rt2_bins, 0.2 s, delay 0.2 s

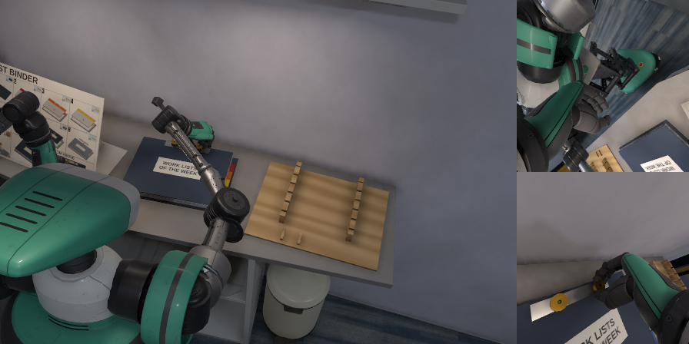R 655 -40 914, 5 1 -100, 73 -68 3, 12, tips 12 29 124, 29 53 124, 10 58 125, -10 43 56, -22 42 51. L 299 167 1099, 38 -43 -82, 91 2 41, 12, tips 15 -33 124, 21 -60 125, 4 -60 125, -12 -61 122, -27 -63 109. Base. Camera -311 -416 2050, 62 12 -77, 24 -97 5

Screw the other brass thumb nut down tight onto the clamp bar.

0 128 128 128 128 128 128 255 128 125 131 129 130 129 128 133 132 128 128 128 128 128 128 128 128 128 128 128 128 224 128 128 128 128 128 128 128 128 128 128 128 128 128 128 128 128 128 128
